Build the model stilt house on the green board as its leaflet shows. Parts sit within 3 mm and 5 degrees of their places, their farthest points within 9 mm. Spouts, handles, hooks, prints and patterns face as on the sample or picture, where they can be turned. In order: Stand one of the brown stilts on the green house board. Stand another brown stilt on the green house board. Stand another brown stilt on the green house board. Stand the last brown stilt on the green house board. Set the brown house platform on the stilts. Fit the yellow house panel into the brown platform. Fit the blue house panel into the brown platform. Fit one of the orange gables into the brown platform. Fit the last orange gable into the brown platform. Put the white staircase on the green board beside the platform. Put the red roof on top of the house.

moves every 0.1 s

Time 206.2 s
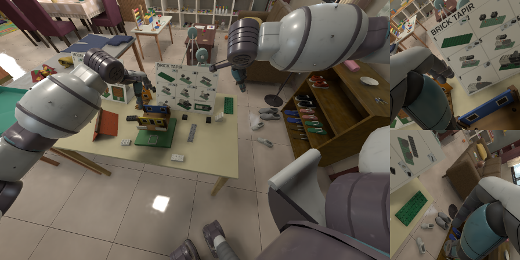C555 R557591378543590495510500600014t522534653i523582655m509554592e643530328 L440611382500600503489503401119t522514652i530370653m506370655e375582260 E470555

L499500500e485470499
Le492484499
hold
L500500500
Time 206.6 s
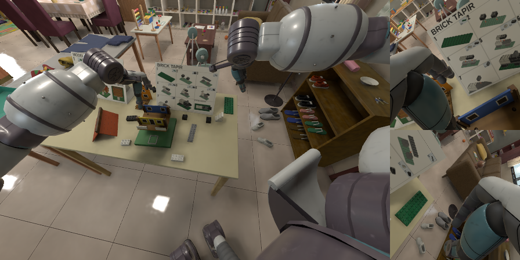C555 R557591378542590495510500600014t522534653i523582655m509554592e643530328 L440611382501600503489503401119t522514652i530370653m506370655e372575259 E470555

hold
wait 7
L499501503501498499500t500493501i500505501m500502499
L497501507501495498500t500490501i500509501m500505499
L493503512502490497500t500491501m500508500
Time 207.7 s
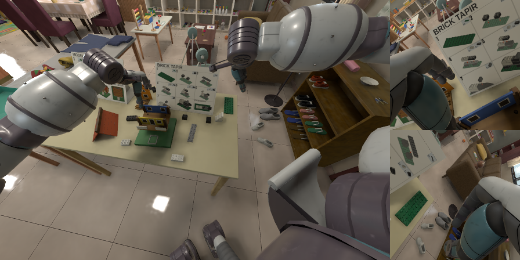C555 R557591378542590495510500600014t522534653i523582655m509554592e643530328 L439611383502600504491504400117t522510653i530374654m506372654e372575260 E470555

L491504517503485496500t499493500i500505500m500510500
L490505520504483495500i500505500m500506500
L490504521504482495500m500505500
L490504520504482495500
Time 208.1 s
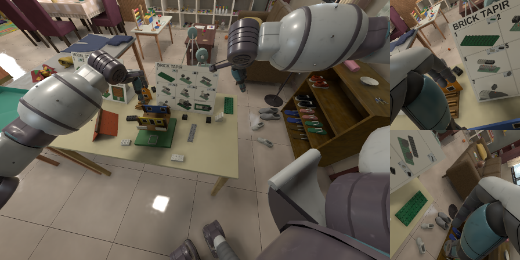C555 R557591378542590495510500600014t522534653i523582655m509554592e643530328 L435612391508599509515508401098t521500653i530383655m506382654e376580262 E470555

L490505520504482495500e510508507
L490504520504482495500
L490504520504481495500
L490504519504481495500
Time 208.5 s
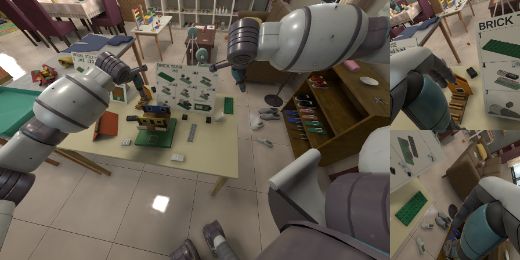C555 R557591378543590495510500600014t522534653i523582655m509554592e643530328 L431614400513598516541510409097t521500653i530384655m506383654e380583265 E470555

L491505519504482496500
L490504519504482496500
L491504519505481495500
L491505519505481495500e517506512
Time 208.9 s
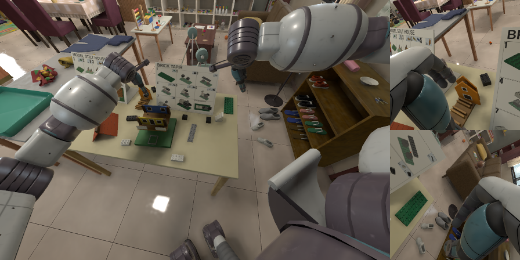C555 R557591378543590495510500600014t522534653i523582655m509554592e643530328 L427616408515596525564510424097t521500653i530384655m506383654e387587270 E470555

L492506519504482495500e517504514
L492505519504482495500
L491506518504481495500
L492506518504481496500
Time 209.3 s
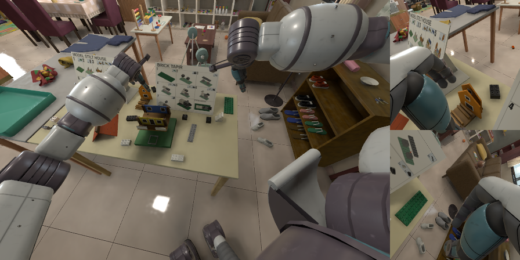C555 R557591377543590495510500600014t522534653i523582655m509554592e643530328 L424618415515593533580508441097t521500653i530384655m506383654e395589275 E470555

L492506518504482496500
L493507517504482495500
L492507517504482495500e523498517
L493508517504481495500e524496518
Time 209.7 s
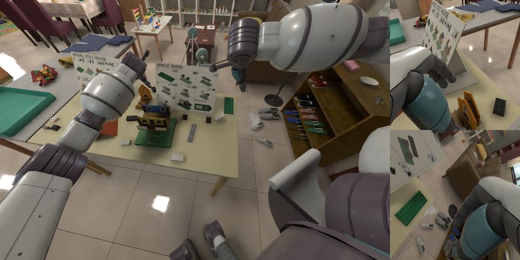C555 R557591378543590495510500600014t522534653i523582655m509554592e643530328 L420621424512590542594502467097t521500653i530384655m506383654e404590282 E470555

L493509516504481495500
L495513513503482496500
L496513510503484496500
L498511506503488497500
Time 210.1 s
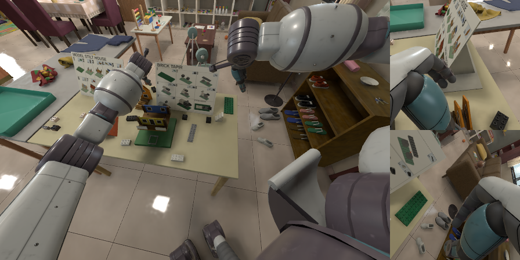C555 R557591377543590495510500600014t522534653i523582655m509554592e643530328 L418625429507587548600496491097t521500653i530384655m506383654e414589288 E470555

L499509502502493499500
hold
L501501500500499500500
hold
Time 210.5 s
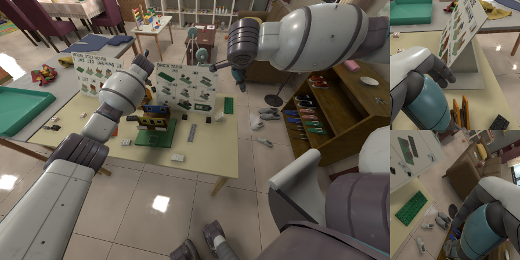C555 R557591378542590495510500600014t522534653i523582655m509554592e643530328 L417628430505586550600495498097t521500653i530384655m506383654e417590290 E470555

hold
L500505500
L499510500
L499518500
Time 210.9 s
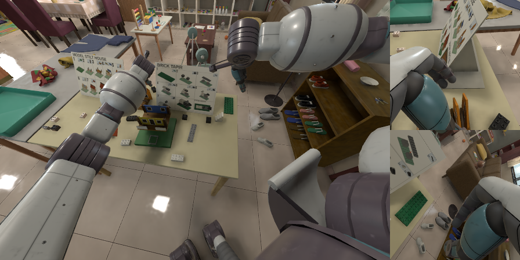C555 R557591378542590495510500600014t522534653i523582655m509554592e643530328 L418630430505586550600495498097t521500653i530384655m506383654e418590289 E470555

L499523500
L500527500e504506498
L500526500t500496500i500502500m499502500
L500520500t500493500i500505500m499505500
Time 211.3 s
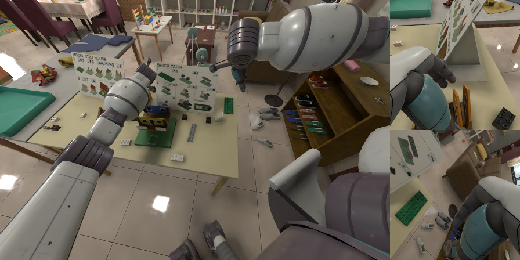C555 R557591378542590495510500600014t522534653i523582655m509554592e643530328 L417640430505587550600495498096t521500653i530384655m506384654e420593289 E470555

L500514500t500493500i500508500m500508500
L500506500t500493500i500510500m500510500
Lt500494500i500505500m500505500
Lt500499500i501500500m500500501
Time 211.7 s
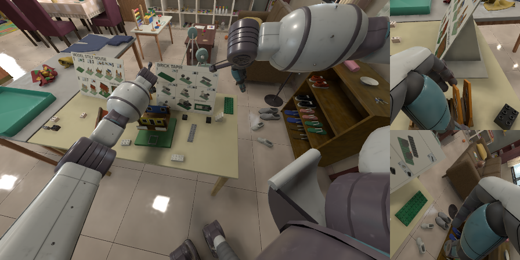C555 R557591378542590495510500600014t522534653i523582655m509554592e643530328 L417643430505586550600495498078t521492653i530393655m506394654e421594289 E470555

Lt500496501i500502500m500499500
Lt501492500i500506500m500502499
Lt501489500i499508500m500503499
hold
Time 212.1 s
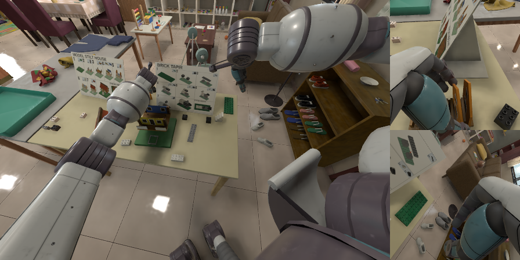C555 R557591378542590495510500600014t522534653i523582655m509554592e643530328 L417643430505586550600495498075t521489653i530393654m506395654e421594289 E470555

Lt501489500i500510500m500503500
Lm500503500
Lt501490500
Lt501492500i499508500
L500496500t501493500i499507500
L500490500t500494500m500499500
